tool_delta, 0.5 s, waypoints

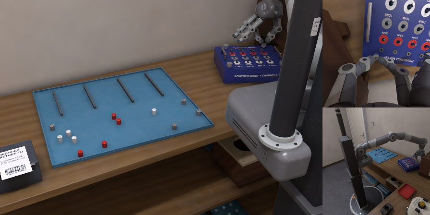R 455 638 1535, 0 100 0, -99 0 -17, 8, tips 0 -17 176, 30 124 157, 0 14 179, -30 125 157. Base. Camera 1549, 0 55 84, 100 0 0

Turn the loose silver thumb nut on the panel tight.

R500499510500500465499t500501500i500501500m500500499r500500500 B500500500
